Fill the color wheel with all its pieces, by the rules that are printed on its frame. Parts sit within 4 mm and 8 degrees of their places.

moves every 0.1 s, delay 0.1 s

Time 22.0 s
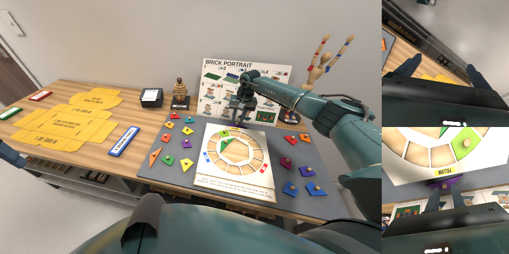C545 R557620382500600500402500518028e591558316 L387575289500600501403500474110e368532217

R502511499
R502515499
R501514500500500500489
R500511500
R500507500
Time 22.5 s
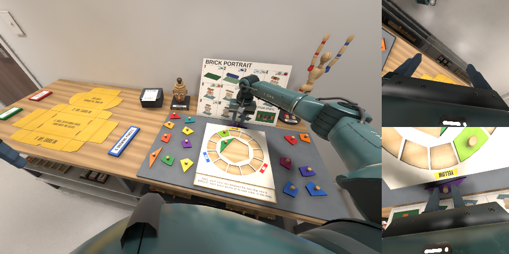C545 R557625382500600500402500518028e590560315 L387575289500600501403500474110e368532217

hold
hold
R500500500500500500483
hold
hold
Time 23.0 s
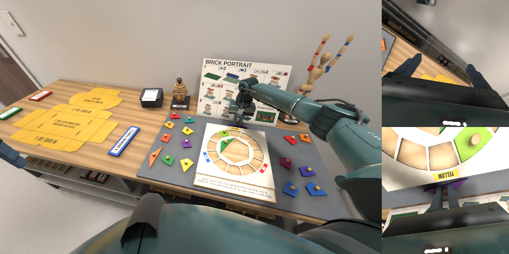C545 R557628382500600500402500518012e590561315 L387575289500600501403500474110e368532217

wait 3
R500494500
R499487499500502500500
R499480496500508501500
R498479492500515501500
R496485486500526500500
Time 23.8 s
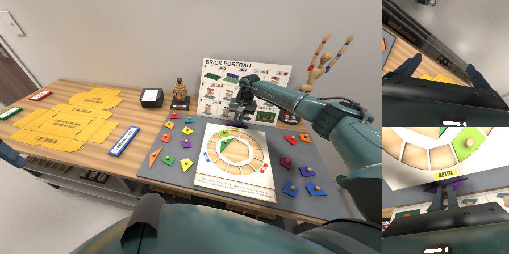C545 R557624381500600500402500520011e592559315 L387575289500600501403500474110e368532217

R495493480499536500500
R494499476499543500500
R494500475500546500500
R493500475500548500500
R493500475500548500500
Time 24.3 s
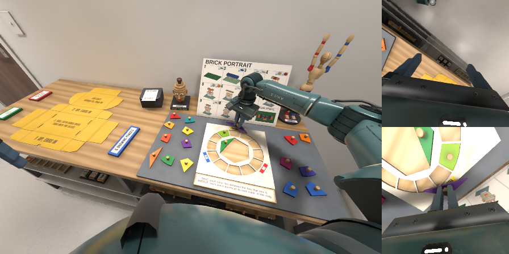C545 R555619371500600500436500577011e599559310 L387575289500600501403500474110e368532217

R493500475499548501500
R494500475500548501500
R493500474500548500500e511499491
R493500474499548500500
R493500475499548500500
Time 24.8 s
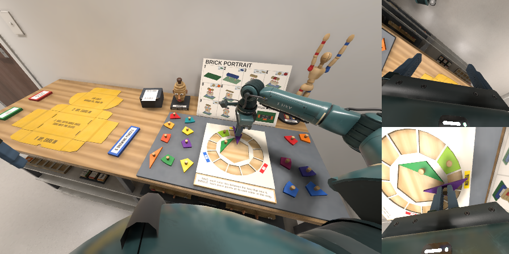C545 R551619357500600501518499598011e606560305 L387575289500600501403500474110e368532217

R493501475500548500500
R493501475500548500500
R493500475500548501500
R494500474500548501500
R494500475499547500500
